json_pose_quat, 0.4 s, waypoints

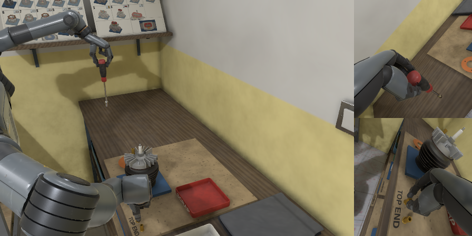R 428 -151 42, 0 1 -100, 40 92 1, 0, tips 17 36 123, 24 57 125, 6 45 64, -14 43 57. L 499 447 398, 0 0 -100, -94 34 0, 20, tips 16 -28 124, 25 -68 125, 6 -60 123, -14 -43 57. Base. Camera 223 -862 738, 40 81 -43, 89 -45 -2
{"right": {"position": [0.428, -0.151, 0.042], "rotation": [0.001, -0.202, -0.979, -0.005], "gripper": 0.000, "thumb": [0.017, 0.036, 0.123], "index": [0.024, 0.057, 0.125], "middle": [0.006, 0.045, 0.064], "ring": [-0.014, 0.043, 0.057]}, "left": {"position": [0.499, 0.447, 0.398], "rotation": [0.000, -0.574, 0.819, 0.002], "gripper": 0.020, "thumb": [0.016, -0.028, 0.124], "index": [0.025, -0.068, 0.125], "middle": [0.006, -0.060, 0.123], "ring": [-0.014, -0.043, 0.057]}, "base": [0.000, 0.000, 0.000]}

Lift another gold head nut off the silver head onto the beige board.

{"right": {"position": [0.428, -0.150, 0.039], "thumb": [0.018, 0.046, 0.120], "index": [0.024, 0.047, 0.121], "ring": [-0.013, 0.043, 0.057]}, "left": {"position": [0.499, 0.447, 0.399], "rotation": [0.000, -0.578, 0.816, 0.004], "gripper": 0.006, "thumb": [0.020, -0.042, 0.120], "index": [0.024, -0.055, 0.121], "middle": [0.006, -0.059, 0.122]}, "base": [0.000, 0.000, -0.001]}
